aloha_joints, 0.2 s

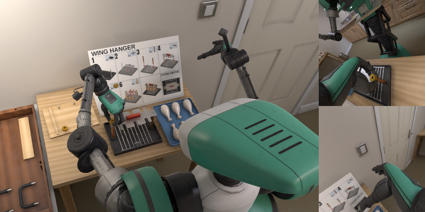R joints 36 28 -9 114 10 -87 89, 596 -271 340, 66 40 -64, 51 -86 0, 96, tips 15 -12 123, 21 106 124, 4 106 125, -13 107 122, -28 104 102. L joints 73 18 -62 42 94 -110 -120, 519 157 132, 1 0 -100, 81 58 1, 17, tips 14 -30 124, 24 -61 124, 6 -63 124, -10 -43 56, -22 -42 51. Torso joints 358. Base. Camera -262 341 1166, 59 -29 -76, -36 -93 8
[1.267, 0.321, -1.088, 0.735, 1.635, -1.921, -2.087, 0.18, 0.014, -0.030, 0.124, 0.024, -0.061, 0.124, 0.006, -0.063, 0.124, -0.010, -0.043, 0.056, -0.022, -0.042, 0.051, 0.624, 0.488, -0.148, 1.982, 0.181, -1.525, 1.559, 1.00, 0.015, -0.012, 0.123, 0.021, 0.106, 0.124, 0.004, 0.106, 0.125, -0.013, 0.107, 0.122, -0.028, 0.104, 0.102, 0.358, 0.000, 0.000, 0.000]

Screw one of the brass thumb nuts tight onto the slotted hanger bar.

[1.245, 0.356, -1.070, 0.796, 1.659, -1.882, -1.995, 0.18, 0.014, -0.030, 0.124, 0.023, -0.062, 0.125, 0.006, -0.064, 0.124, -0.010, -0.043, 0.056, -0.021, -0.041, 0.051, 0.623, 0.488, -0.147, 1.983, 0.182, -1.525, 1.559, 1.00, 0.015, -0.012, 0.123, 0.021, 0.106, 0.124, 0.004, 0.106, 0.125, -0.013, 0.107, 0.122, -0.028, 0.104, 0.102, 0.358, 0.000, 0.000, 0.000]
